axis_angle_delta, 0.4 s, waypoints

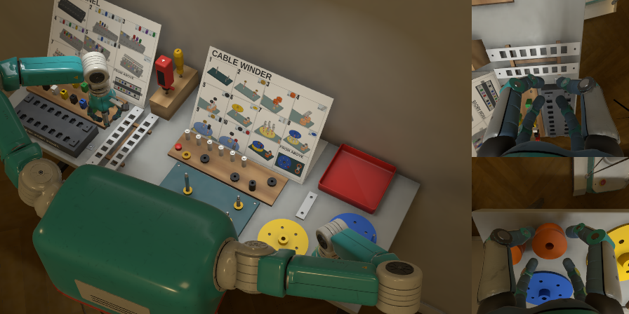R 245 -420 43, -1 -1 -100, 80 60 -1, 61, tips 0 -37 123, 37 0 123, 0 37 123, -37 0 123. L 409 326 185, -1 0 -100, -84 -54 1, 28, tips 0 21 123, 21 0 123, 0 -21 123, -21 0 123. Base. Camera -544 -460 1675, 53 21 -82, 37 -93 1

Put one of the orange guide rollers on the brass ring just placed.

right position: 0.1 0.0 -1.3; rotation: 0.39 -0.62 -0.68 0.6; gripper: 3.5; thumb: 0.0 0.7 0.0; index: -0.7 0.0 0.0; middle: 0.0 -0.7 0.0; ring: 0.7 0.0 0.0
left position: 0.0 0.0 0.0; rotation: -0.13 -0.69 0.71 0.3; gripper: 2.7; thumb: 0.0 -0.1 0.0; index: 0.0 0.0 0.0; middle: 0.0 0.0 0.0; ring: 0.0 0.0 0.0
base: 0.0 0.0 0.0
